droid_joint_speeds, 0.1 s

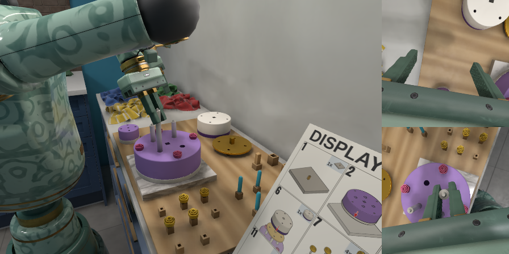R joints 114 24 -100 131 -139 132 -69, 362 -143 201, 28 -39 -88, -81 -58 0, 13. L joints 123 46 -114 127 -124 87 -119, 447 190 192, 34 3 -94, 9 -100 0, 91. Torso joints 340. Base. Camera 256 -721 431, 29 87 -40, 95 -32 -1

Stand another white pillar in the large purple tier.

[-0.22, -0.05, -0.19, 0.00, -0.21, -0.14, 0.19, 0.99, 0.00, 0.01, 0.00, 0.00, 0.00, 0.00, 0.00, 0.17, 0.000, 0.000, 0.000, 0.00]
